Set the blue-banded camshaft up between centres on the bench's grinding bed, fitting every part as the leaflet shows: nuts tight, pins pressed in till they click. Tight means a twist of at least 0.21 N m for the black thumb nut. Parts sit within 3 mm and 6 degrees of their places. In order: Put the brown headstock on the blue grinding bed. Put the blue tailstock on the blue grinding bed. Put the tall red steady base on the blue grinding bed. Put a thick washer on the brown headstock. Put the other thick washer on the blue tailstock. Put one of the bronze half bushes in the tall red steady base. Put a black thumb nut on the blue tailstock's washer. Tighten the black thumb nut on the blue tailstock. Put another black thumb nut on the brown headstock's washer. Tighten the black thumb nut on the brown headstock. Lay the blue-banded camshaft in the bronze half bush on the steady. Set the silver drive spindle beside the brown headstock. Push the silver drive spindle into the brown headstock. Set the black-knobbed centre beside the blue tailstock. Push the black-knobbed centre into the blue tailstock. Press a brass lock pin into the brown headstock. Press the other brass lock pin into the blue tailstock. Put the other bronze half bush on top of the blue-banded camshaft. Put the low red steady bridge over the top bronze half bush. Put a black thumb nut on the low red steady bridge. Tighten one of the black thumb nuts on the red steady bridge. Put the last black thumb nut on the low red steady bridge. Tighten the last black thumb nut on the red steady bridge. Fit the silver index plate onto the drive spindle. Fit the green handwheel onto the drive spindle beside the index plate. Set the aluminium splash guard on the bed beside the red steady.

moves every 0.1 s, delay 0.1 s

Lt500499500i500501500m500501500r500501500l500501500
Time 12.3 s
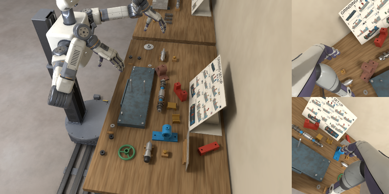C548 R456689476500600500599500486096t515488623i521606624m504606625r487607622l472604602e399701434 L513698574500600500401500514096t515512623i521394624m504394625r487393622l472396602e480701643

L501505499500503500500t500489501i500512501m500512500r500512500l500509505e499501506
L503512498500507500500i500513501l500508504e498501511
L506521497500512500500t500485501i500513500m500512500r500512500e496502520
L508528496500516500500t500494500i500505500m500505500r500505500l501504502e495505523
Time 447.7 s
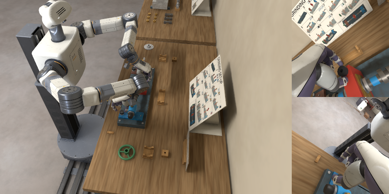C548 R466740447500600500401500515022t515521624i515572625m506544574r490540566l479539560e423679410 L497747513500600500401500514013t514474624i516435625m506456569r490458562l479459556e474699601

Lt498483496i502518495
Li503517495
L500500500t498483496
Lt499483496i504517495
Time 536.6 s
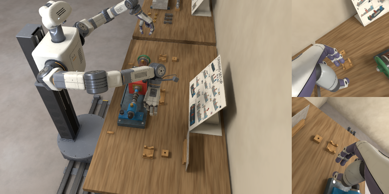C548 R513743448499600500486500401022t515528624i523566625m506565625r490540566l479539560e445678436 L500722608498600493401499513038t515480625i524427625m506427625r490460566l479461559e427721660

R522501501500480500500
R522501500500480499500 L500498501
R521501501500479499500
R521500501500480499500
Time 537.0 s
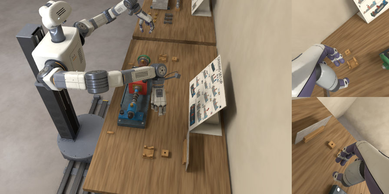C548 R521743448499600499513499401022t515528624i523566625m506565625r490540566l479539560e446679436 L500720609500600500401500514038t515480625i524427625m506427625r490460566l479461559e428721660

R521500501500480500500
R521501500500480500500
R521502501500480499500
R521501500501480499500
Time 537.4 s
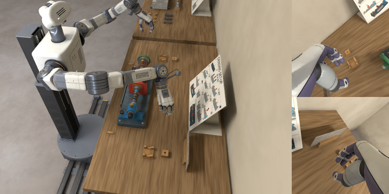C548 R530743449499600499540500408022t515528624i523566625m506565625r490540566l479539560e446680436 L500720609500600500401500514038t515480625i524427625m506427625r490460566l479461559e428721660

R521501501500480499500
R521501501500480500500
R521501501500479500500
R521501501500479500500
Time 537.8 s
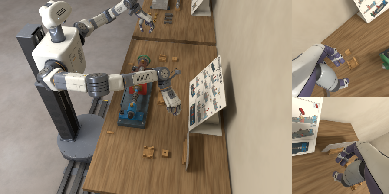C548 R538744449499600499563500423022t515528624i523566625m506565625r490540566l479539560e447683435 L500720609500600500401500514038t515480625i524427625m506427625r490460566l479461559e428721660

R521501500500480499500
R521501501501480499500
R522501501501480499500
R521501501500480499500
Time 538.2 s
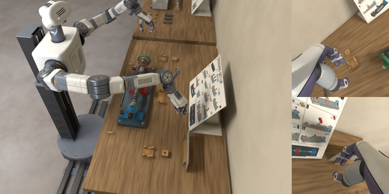C548 R546744449500600500582500443023t515528624i523566625m506565625r490540566l479539560e448687435 L500720609500600500401500514038t515480625i524427625m506427625r490460566l479461559e428721660

R521501501500480499500
R521501501500480500500
R519501500500482500500
R517501501500484500500
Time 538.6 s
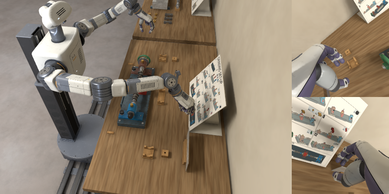C548 R555744450500600500594500467023t515528624i523566625m506565625r490540566l479539560e451693439 L500720609500600500401500514038t515480625i524427625m506427625r490460566l479461559e428721660

R514500500500486499500
R512501501500488499500
R507500500
R503500501500497500500
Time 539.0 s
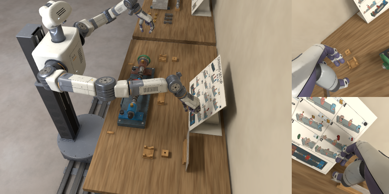C548 R560745450500600500599500485023t515528624i523566625m506566625r490540566l479539560e454697444 L500720609500600500401500514038t515480625i524427625m506427625r490460566l479461559e428721660

hold
R500500499
hold
hold
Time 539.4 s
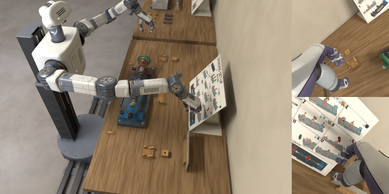C548 R560745450500600500599500486023t515528624i523566625m506565625r490540566l479539560e454697445 L500720609500600499401500514038t515480625i524427625m506427625r490460566l479461559e428721660

B500497500
B500487500
B500472500
B500458500
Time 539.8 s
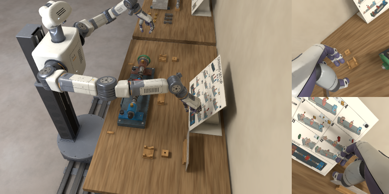C548 R560744448500600499599500486023t515528624i523566625m506565625r490540566l479539560e453697440 L500721607500600499401500514038t515480625i524427625m506427625r490460566l479461559e428721655

B500446500
B500439500
B500436501
B500437501
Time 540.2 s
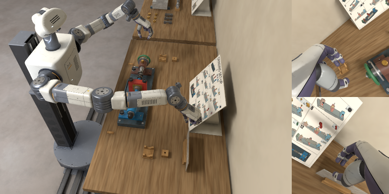C548 R557745424500600500599500486023t515528624i523566625m506565625r490540566l479539560e450697416 L496720583500600499401500514038t515480625i524427625m506427625r490460566l479461559e424721631

B500442501
B500451500
B500462500
B500476500
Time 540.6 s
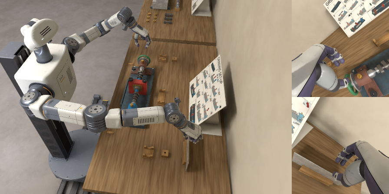C548 R553745402500600500599500486023t515528624i523566625m506565625r490540566l479539560e447697395 L493720560500600500401500514038t515480625i524427625m506427625r490460566l479461559e421721610

hold
hold
hold
hold
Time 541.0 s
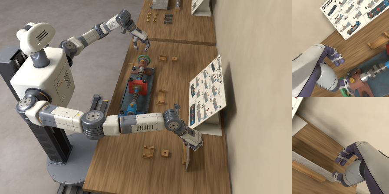C548 R553745399500600500599500486023t515528624i523566625m506565625r490540566l479539560e447697393 L492720557500600500401500514038t515480625i524427625m506427625r490460566l479461559e421721608

hold
hold
hold
hold
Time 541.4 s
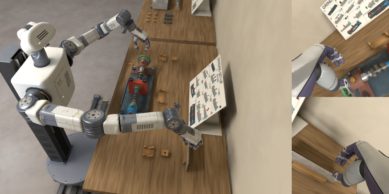C548 R553745398500600500599500486023t515528624i523566625m506565625r490540566l479539560e447697393 L492720557500600500401500514038t515480625i524427625m506427625r490460566l479461559e421721608

hold
hold
R500502499
R500511500
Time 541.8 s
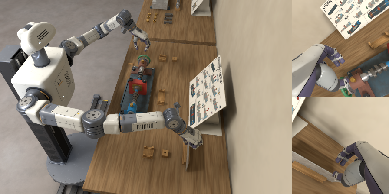C548 R553745398500600500599500486023t515528624i523566625m506565625r490540566l479539560e447697393 L492720557500600500401500514038t515480625i524427625m506427625r490460566l479461559e421721608

R501522501
R501527501
R501524500
R500514499
